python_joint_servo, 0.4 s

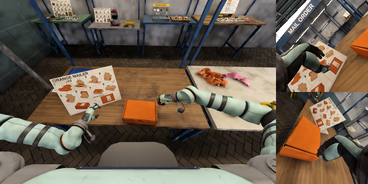R joints 40 63 -61 114 -123 42 164, 401 -155 956, 4 8 -100, 49 86 9, 0, tips 13 34 103, 18 46 104, 3 47 104. L joints 55 76 -117 140 -20 -95 150, 331 241 989, 57 -9 -82, -81 13 -57, 35, tips 13 -16 105, 18 -63 105, 3 -64 105. Torso joints 372. Base. Head 0 50. Camera 80 0 1497, 62 0 -79, 0 -100 0
right.servo_j([0.703, 1.106, -1.067, 1.985, -2.146, 0.734, 2.870])
right.gripper.move(0.000)
right.move_thumb(0.013, 0.034, 0.103)
right.move_index(0.018, 0.046, 0.104)
right.move_middle(0.003, 0.047, 0.104)
left.servo_j([0.952, 1.323, -2.050, 2.443, -0.346, -1.650, 2.626])
left.gripper.move(0.035)
left.move_thumb(0.013, -0.016, 0.105)
left.move_index(0.018, -0.063, 0.105)
left.move_middle(0.003, -0.064, 0.105)
torso.move(0.372)
base.move(0.000, 0.000, 0.000)
head.move(-0.001, 0.881)

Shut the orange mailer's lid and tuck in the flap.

right.servo_j([0.704, 1.106, -1.067, 1.984, -2.146, 0.735, 2.869])
right.gripper.move(0.007)
right.move_thumb(0.012, 0.029, 0.104)
right.move_index(0.018, 0.049, 0.105)
right.move_middle(0.003, 0.049, 0.105)
left.servo_j([0.954, 1.415, -2.063, 2.429, -0.455, -1.551, 2.644])
left.move_thumb(0.013, -0.015, 0.105)
left.move_middle(0.003, -0.063, 0.105)
